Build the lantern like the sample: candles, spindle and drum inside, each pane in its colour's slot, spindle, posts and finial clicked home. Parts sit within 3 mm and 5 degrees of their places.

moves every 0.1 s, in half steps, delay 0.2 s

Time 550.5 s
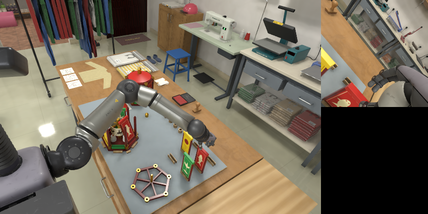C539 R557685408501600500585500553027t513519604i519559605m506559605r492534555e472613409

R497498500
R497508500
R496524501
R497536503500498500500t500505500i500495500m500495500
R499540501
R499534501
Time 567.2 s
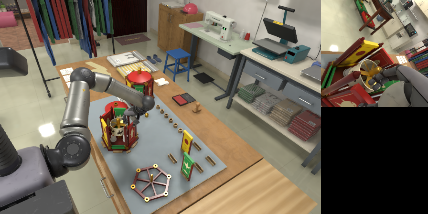C539 R466690446500600504414498550036t512515605i520564605m506563606r492534552e428608419

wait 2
Rt500506500i500495500m500494500
hold
Rt500506500i500495500m500494500
Rt500505500i500494500m500494500
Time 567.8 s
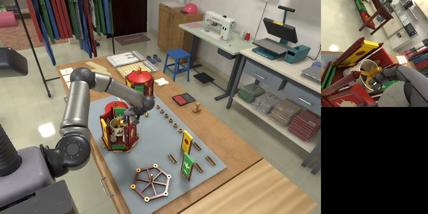C539 R466690446500600504414498550033t513517605i520562605m506561606r492534555e428608419

Rt500505500i500494500m500494500
Rt500505500i500494500m500494500
Rt500505500i500494500m500494500
Rt500506500i500494500m500494500
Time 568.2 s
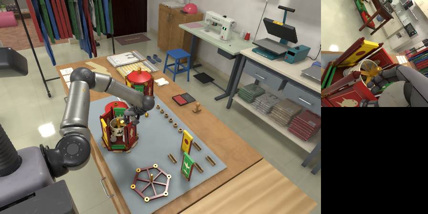C539 R466690446500600504414498550019t513523605i520555606m506554606r492534555e428608419

Rt500506500i500494500m500494500
Rt500502500i500494500m500498500
Rt500501499
Rt500508498i499497499m499496498
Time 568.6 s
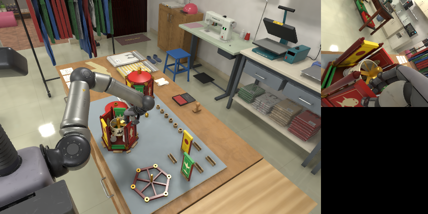C539 R466690446500600504414498550010t513527605i521549606m506549606r492534555e428608419

Rt501513496i498497498m499494497r500500498
Rt502516495i498496498m499493497
Rt501507498i499497499m500497498r500500499
Rt500498500i501499500m501500500r500500501
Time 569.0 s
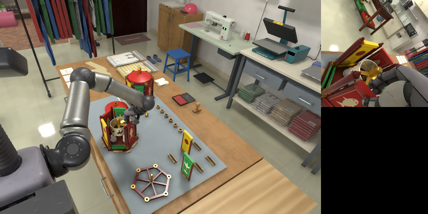C539 R466690446500600504414498550008t512528605i520548606m505548606r492534554e428608419

Rt500496500i501501500m500502500
Rt500496500i501502500m500503500
Rt500496500i500504500m500504500
Rt500493500i500510500m500509500
Rt500489500i499515500m500513500r500500501
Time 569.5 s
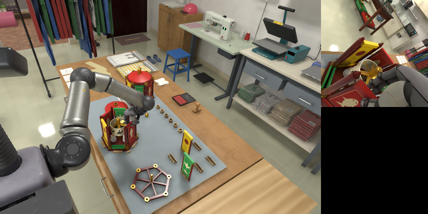C539 R466690446500600504414498550013t512525605i521549606m505550606r492534555e428608419

Rt500493499i499512499m500511499
hold
Rt500499500
hold
